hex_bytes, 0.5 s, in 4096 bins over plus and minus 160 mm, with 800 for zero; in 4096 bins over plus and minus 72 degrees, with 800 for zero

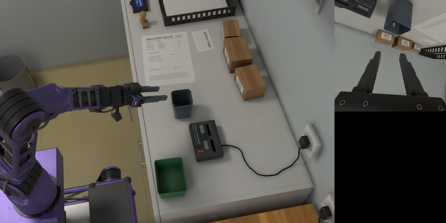R -80 1076 799, 73 53 43, -55 9 83, 40. Camera 1284, -4 83 56, 100 5 0

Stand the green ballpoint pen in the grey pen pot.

done
